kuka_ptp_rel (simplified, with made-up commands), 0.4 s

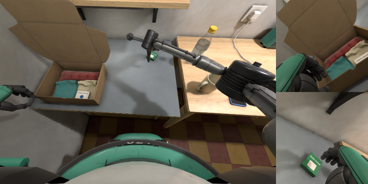R joints 67 21 -74 78 18 -79 82, 629 -82 79, 10 -4 -99, 92 -39 11, 82, tips 15 -1 125, 21 95 126, 4 96 125, -13 96 122, -27 94 108. L joints 82 139 -108 138 90 -10 -16, 291 438 157, 26 -1 -96, -96 7 -26, 19, tips 15 -30 124, 21 -64 125, 4 -64 125, -13 -64 122, -28 -66 109. Torso joints 234. Base. Head 0 55. Camera 128 0 545, 46 0 -89, 0 -100 0

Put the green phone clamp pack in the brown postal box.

R: PTP_REL {A1 0.83, A2 -5.17, A3 1.23, A4 -12.07, A5 0.01, A6 2.74, A7 0.17}
R: GRIP(82.4)
L: PTP_REL {A1 0.03, A2 0.00, A3 -0.02, A4 -0.03, A5 0.10, A6 -0.01, A7 -0.11}
L: GRIP(18.8)
